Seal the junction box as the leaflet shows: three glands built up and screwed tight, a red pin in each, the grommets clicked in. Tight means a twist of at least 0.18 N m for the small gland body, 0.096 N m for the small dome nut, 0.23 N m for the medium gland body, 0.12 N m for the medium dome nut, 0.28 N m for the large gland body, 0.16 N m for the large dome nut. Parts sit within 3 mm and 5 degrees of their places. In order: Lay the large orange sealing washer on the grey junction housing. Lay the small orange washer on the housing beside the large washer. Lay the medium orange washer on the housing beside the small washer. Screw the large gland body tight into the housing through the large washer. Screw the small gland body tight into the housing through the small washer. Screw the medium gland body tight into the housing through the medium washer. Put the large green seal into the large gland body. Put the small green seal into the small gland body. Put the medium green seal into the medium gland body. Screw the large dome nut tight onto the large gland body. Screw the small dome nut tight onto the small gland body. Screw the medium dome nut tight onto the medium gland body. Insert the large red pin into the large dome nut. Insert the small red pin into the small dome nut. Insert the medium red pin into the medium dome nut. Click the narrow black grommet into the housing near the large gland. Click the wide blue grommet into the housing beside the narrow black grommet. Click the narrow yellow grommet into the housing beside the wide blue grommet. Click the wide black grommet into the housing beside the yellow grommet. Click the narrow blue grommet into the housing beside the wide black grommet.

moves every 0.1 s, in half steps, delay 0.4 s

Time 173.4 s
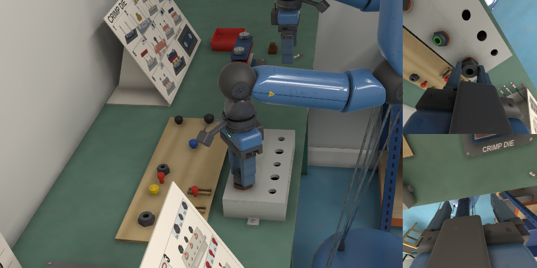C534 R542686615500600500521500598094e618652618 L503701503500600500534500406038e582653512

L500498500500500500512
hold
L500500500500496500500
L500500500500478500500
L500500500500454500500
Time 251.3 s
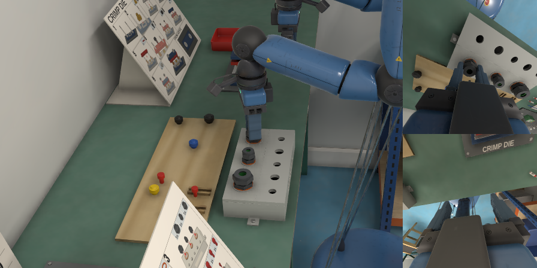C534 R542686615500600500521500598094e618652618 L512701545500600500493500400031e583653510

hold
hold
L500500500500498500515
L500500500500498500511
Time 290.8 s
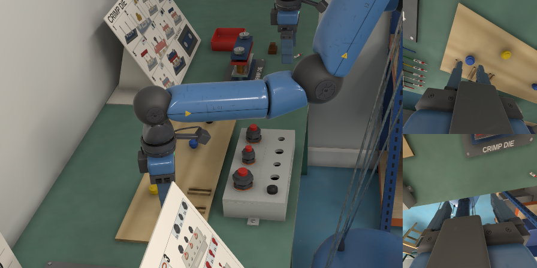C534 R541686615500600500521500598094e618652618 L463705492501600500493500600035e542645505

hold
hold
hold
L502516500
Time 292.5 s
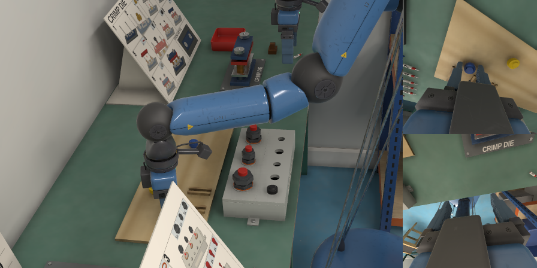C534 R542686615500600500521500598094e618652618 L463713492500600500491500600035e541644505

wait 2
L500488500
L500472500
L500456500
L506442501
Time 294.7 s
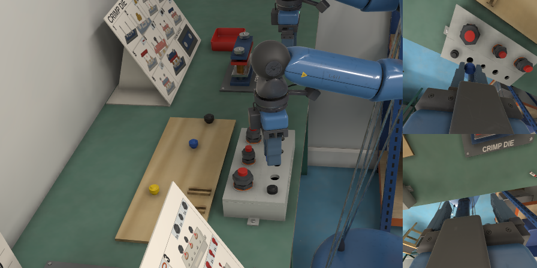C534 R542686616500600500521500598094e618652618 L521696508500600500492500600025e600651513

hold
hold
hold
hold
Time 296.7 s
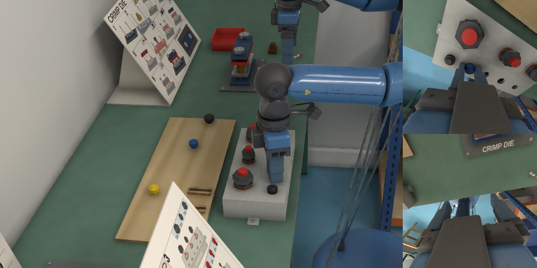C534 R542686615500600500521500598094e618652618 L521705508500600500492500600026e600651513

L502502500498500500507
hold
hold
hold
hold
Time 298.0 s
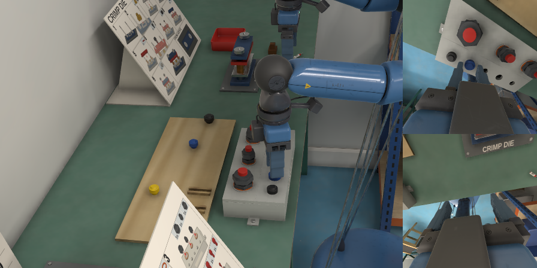C534 R542686615500600500521500598094e618652618 L520697508499600500491500600033e600651513

L366516512
L368516512500504500500
L370516512500506502500
L370518512500506502500
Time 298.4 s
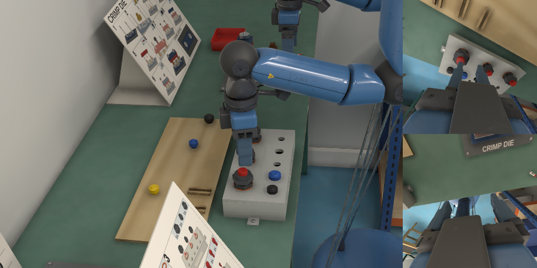C534 R542686615500600500521500598094e618652618 L497694510500600500495500600033e575653512

L384524510500504502500
L408532507500504502500
L440536505500504502500
L474530503
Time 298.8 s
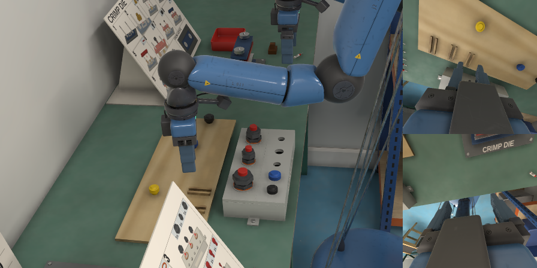C534 R542686615500600500521500598094e618652618 L468698513501600500499500600033e547647512

L494522501500502502500
L502514500
L502508500
hold
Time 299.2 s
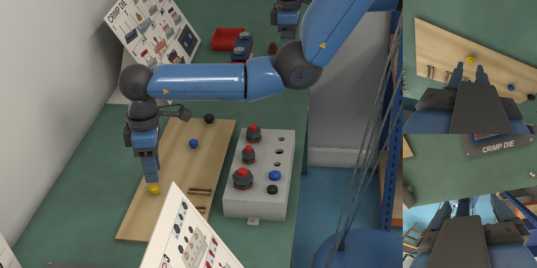C534 R541686615500600500521500598094e618652618 L453705514501600500501500600033e533640513

hold
hold
hold
L502516498
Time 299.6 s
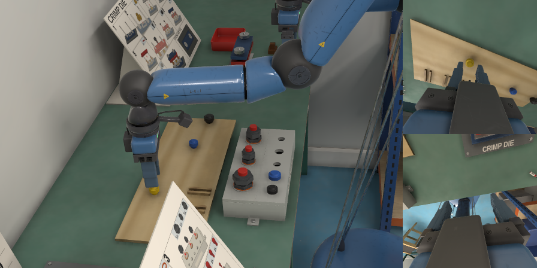C534 R542686615500600500521500598094e618652618 L453707514500600500502500600033e533640513

L502532498
L500530500
L498520500
L500510500
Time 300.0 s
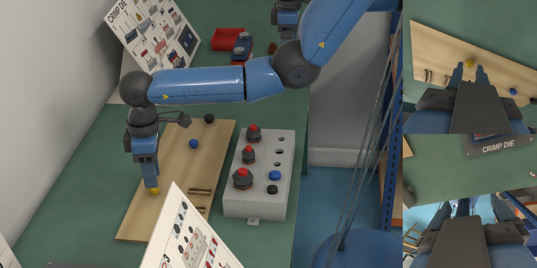C534 R542686615500600500521500598094e618652618 L453708514500600500502500600033e533640513

hold
hold
L500498500500500500468
hold
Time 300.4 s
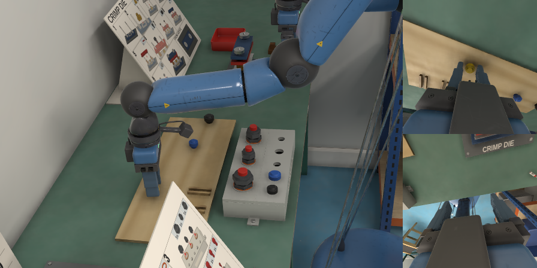C534 R541686615500600500521500598094e618652618 L453713514500600500502500600033e532640513

hold
hold
hold
hold
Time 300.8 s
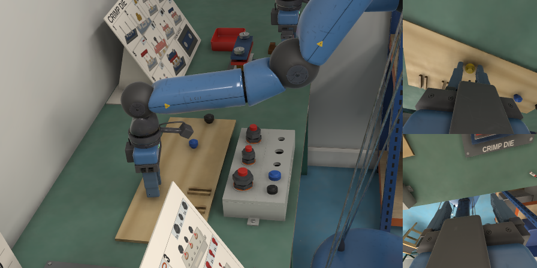C534 R542686615500600500521500598094e618652618 L453713514500600500502500600033e532640513

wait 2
L500488500
L502474500
L504454502
L512440503
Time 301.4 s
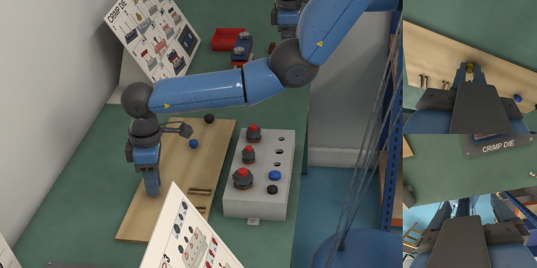C534 R542686615500600500521500598094e618652618 L453713514500600500502500600021e532640513

L547438504
L587446506
L614462508
L626476509
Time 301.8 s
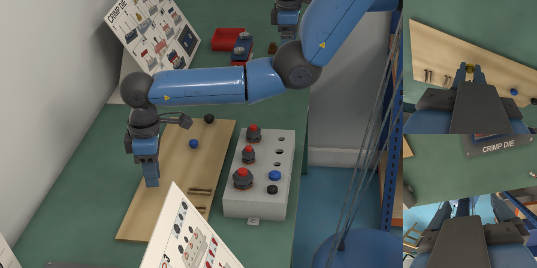C534 R541686615500600500521500598094e618652618 L454704514500600500502500600021e535641513

L628484509
L626484511
L624484511
L626486509
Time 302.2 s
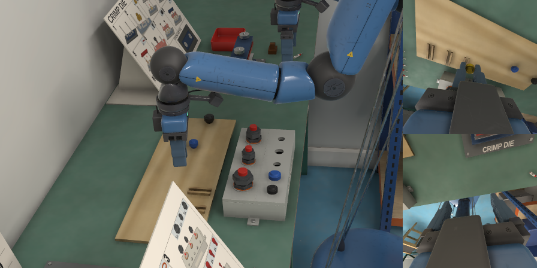C534 R542686615500600500521500598094e618652618 L477695516499600500502500600021e556650513

L626494511
L616508510
L579530505
L538548501
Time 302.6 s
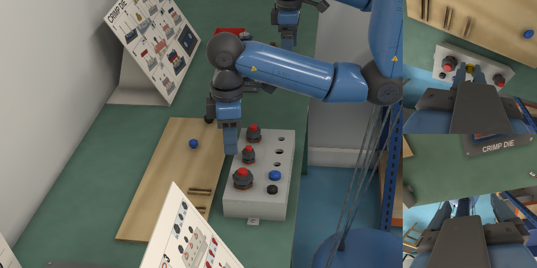C534 R541686615500600500521500598094e618652618 L505691518500600500502500600021e582653512

L512544501
L500530502
L498518500
L500510500
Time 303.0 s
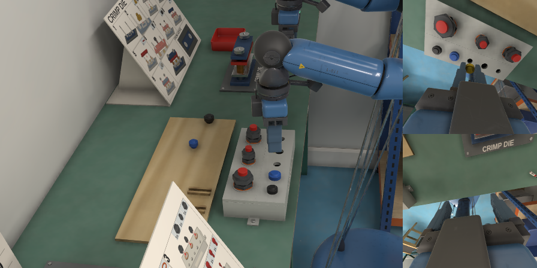C534 R542686615500600500521500598094e618652618 L523696519500600500502500600021e601650509

L502504500
hold
hold
hold
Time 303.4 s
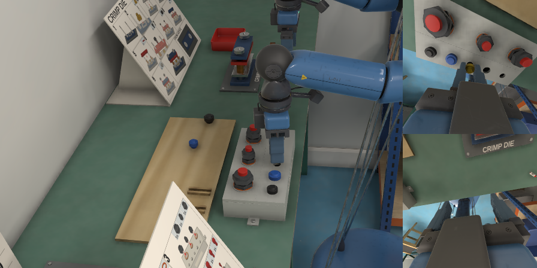C534 R541686615500600500521500598094e618652618 L523701520500600500502500600021e602650509

hold
hold
L500500500
L500504500
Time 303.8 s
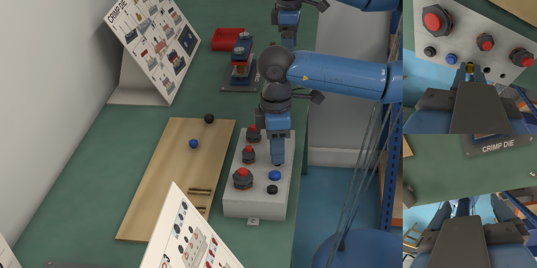C534 R542686615500600500521500598094e618652618 L523702519500600500502500600021e602650509

L500508500
L500510500
L500510500
L500508500
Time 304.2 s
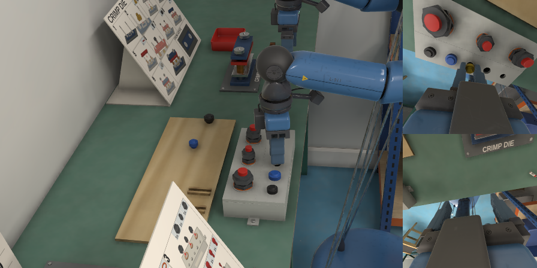C534 R542686615500600500521500598094e618652618 L523702520500600500502500600021e602650509

L500508500
L500508500
hold
L500504500
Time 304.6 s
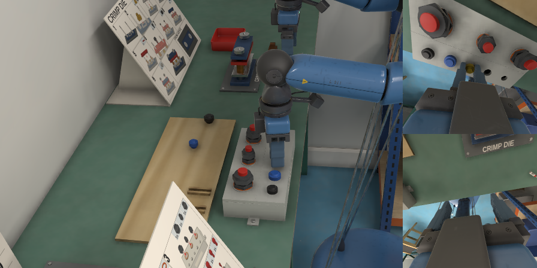C534 R542686615500600500521500598094e618652618 L523704520500600500502500600021e602650509

hold
hold
L500500500
hold
hold
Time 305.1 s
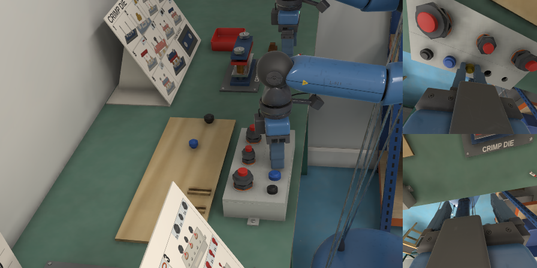C534 R542686615500600500521500598094e618652618 L523705520500600499502501600021e602650509

hold
L500500500500500500515
L500500500500500500514
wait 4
L500496500
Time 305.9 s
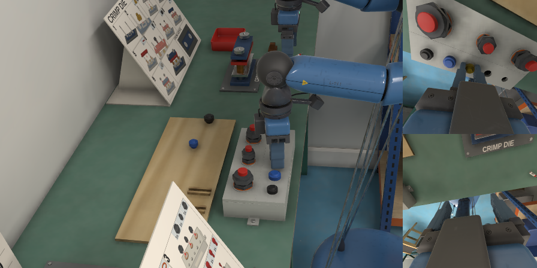C534 R542686615500600500521500598094e618652618 L523705520500600499502501600021e602650509

L500486500
L498472502
L495454509502502500500
L483448528502508500500
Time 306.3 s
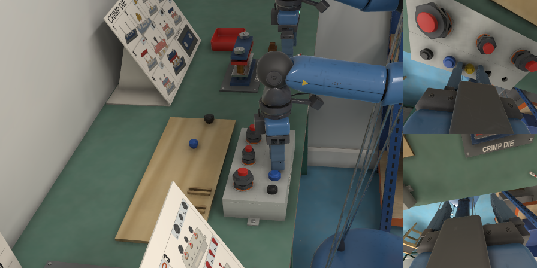C534 R542686615500600500521500598094e618652618 L523705520500600499502501600035e602650509

L462462565500514500500
L443480596500518500500
L436494606500522500500
L435502611500526500500
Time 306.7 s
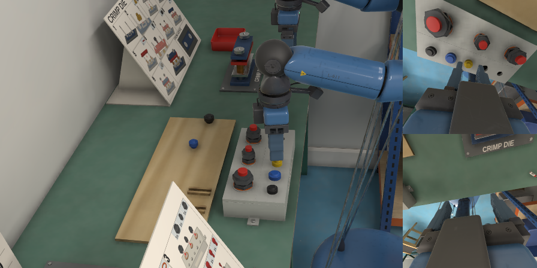C534 R542686615500600500521500598094e618652618 L521696523500600500504500600035e599651508

L435506611502526500500
L437506610502526500500
L437504610502528500500
L437506608502526500500
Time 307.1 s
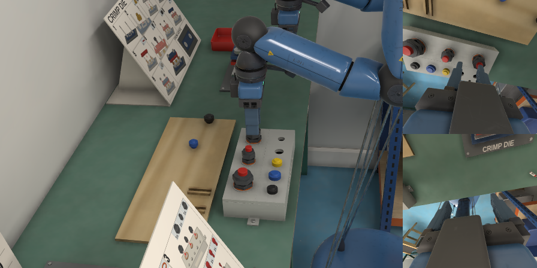C534 R541686615500600500521500598094e618652618 L508694545500600499521501598035e578653512

L437514608502526500500
L443526596500526502500
L463540561500522502500
L482546530502518500500
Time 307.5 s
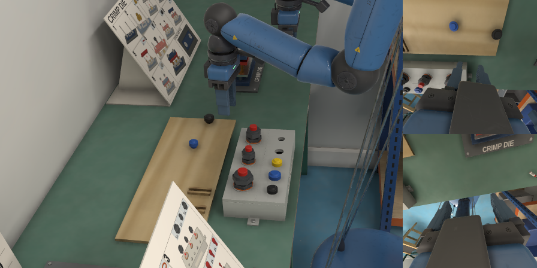C534 R542686615500600500521500598094e618652618 L494695570500600500540500592035e559650526

L493538509502512500500
L500526498502506502500
L502516498
L500508500
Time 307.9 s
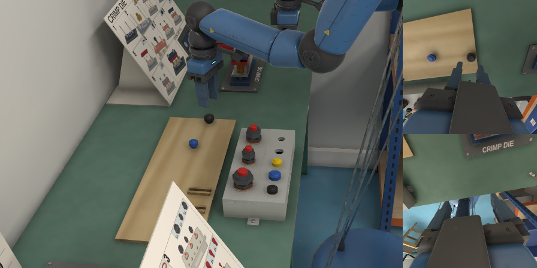C534 R541686616500600500521500598094e618652618 L485703585501600499555500583035e548644536

hold
L500502500
hold
hold
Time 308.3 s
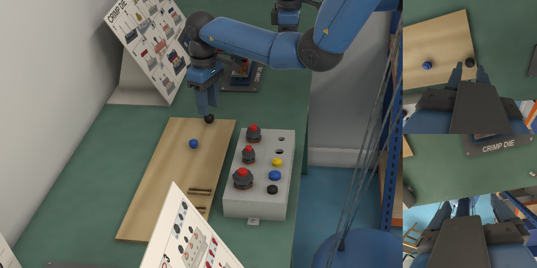C534 R542686615500600500521500598094e618652618 L485707585500600500558500582035e548644536

L500516498
L500530498
L500528500
L500520500
